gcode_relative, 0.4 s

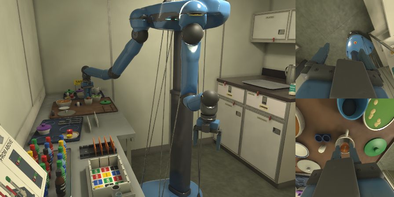R 216 -761 958, 0 0 -100, -100 5 0, 29. L 246 453 960, 0 0 -100, 34 -94 0, 94. Base. Camera 1083 988 1445, -64 -72 -26, -75 67 -1

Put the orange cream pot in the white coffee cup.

T1 G91 G1 X0.2 Y-0.1 Z-7.1 A0.0 B0.0 C0.0 S26.7
